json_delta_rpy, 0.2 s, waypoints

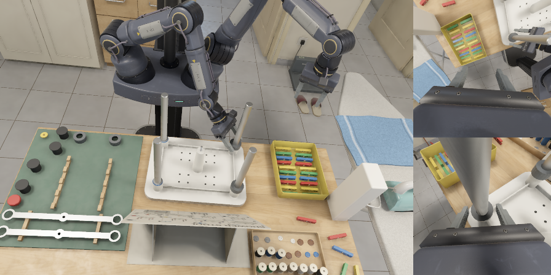R 351 308 84, 38 61 -70, 85 -53 0, 64. L 358 501 381, 0 0 -100, -44 -90 0, 66. Base. Camera 1086 65 1061, -61 10 -79, 0 99 13

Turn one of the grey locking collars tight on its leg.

{"right": {"position": {"x": -0.1, "y": 0.1, "z": 0.0}, "rotation": {"roll": 0.0, "pitch": 0.1, "yaw": 0.0}}, "left": {"position": {"x": 0.1, "y": 0.1, "z": 0.0}, "rotation": {"roll": 0.1, "pitch": 0.0, "yaw": 0.0}}, "base": {"forward": 0.2, "left": -0.1, "turn_left": 0.0}}
